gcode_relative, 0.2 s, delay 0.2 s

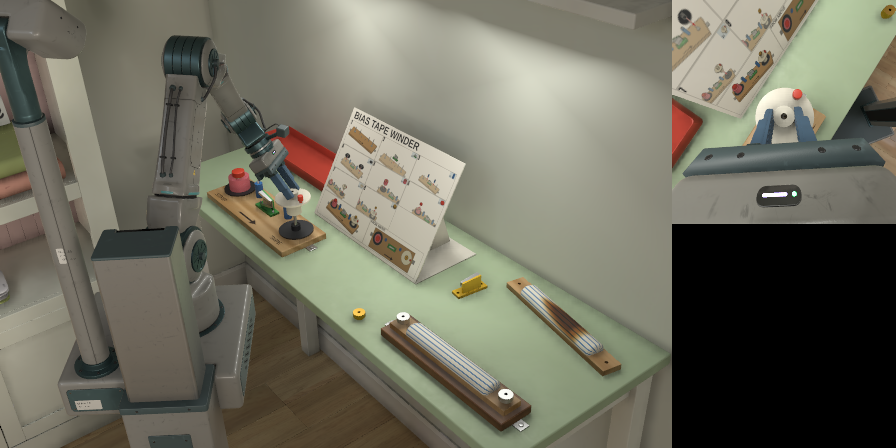R 483 -206 138, -15 -50 -85, -95 30 0, 29. Base. Camera -1304 -386 1141, 85 4 -53, 0 -100 -6

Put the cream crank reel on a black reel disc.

G91 G1 X0.1 Y0.0 Z-10.9 A0.0 B0.0 C0.0 S18.7
